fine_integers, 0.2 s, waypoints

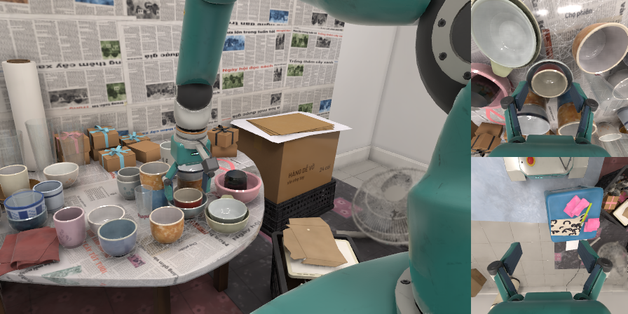R 439 10 666, 0 0 -100, 0 100 0, 96. L 153 720 449, 1 13 -99, -99 13 0, 75. Camera -156 153 803, 56 73 -38, 80 -59 5
43875,989,66585,4,-31399,2,9598,15250,71980,44892,-20093,22885,1348,7535

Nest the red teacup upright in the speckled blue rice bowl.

43873,954,66593,4,-31405,-9,9600,15269,71983,48480,-20083,22880,1356,7534
